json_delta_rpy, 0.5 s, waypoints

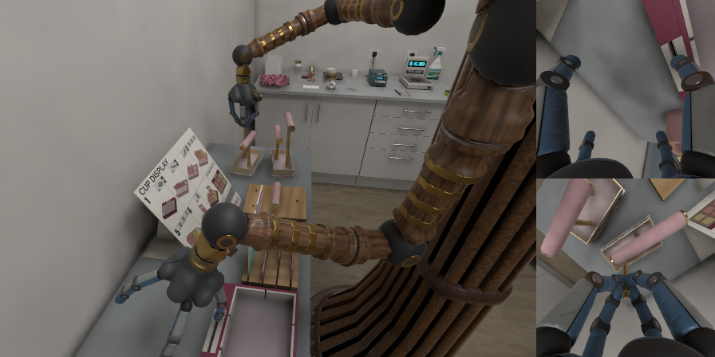R 616 -503 207, 0 0 -100, 100 9 0, 7, tips 0 -13 178, 14 -1 179, 0 13 179, -13 0 179. L 604 338 118, 46 8 -88, -86 -22 -47, 195, tips 0 110 179, 110 0 179, 0 -110 179, -110 0 179. Base. Camera 352 667 719, 11 -82 -56, -99 -14 2

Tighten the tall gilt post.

{"right": {"position": {"x": 0.1, "y": 0.9, "z": 0.5}, "rotation": {"roll": -0.2, "pitch": 0.2, "yaw": -54.8}, "grip": 0.00, "thumb": {"thumb_x": 0.0, "thumb_y": 14.7, "thumb_z": -8.3}, "index": {"index_x": -22.0, "index_y": 3.0, "index_z": -15.0}, "middle": {"middle_x": -1.0, "middle_y": -22.8, "middle_z": -14.4}, "ring": {"ring_x": 21.2, "ring_y": -0.7, "ring_z": -13.2}}, "left": {"position": {"x": -0.1, "y": -0.1, "z": -0.5}, "middle": {"middle_x": 0.0, "middle_y": -0.1, "middle_z": 0.0}, "ring": {"ring_x": -0.1, "ring_y": 0.0, "ring_z": 0.0}}, "base": {"forward": 0.2, "left": 0.1, "turn_left": 0.0}}
